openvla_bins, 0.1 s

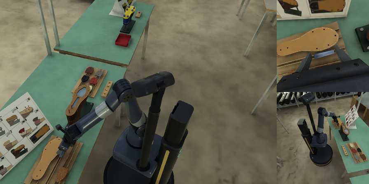R -446 318 1384, -53 50 69, 23 -69 68, 76. Base. Camera 1318, 8 -69 -72

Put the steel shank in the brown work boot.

128 132 131 128 129 129 176 128 128 128
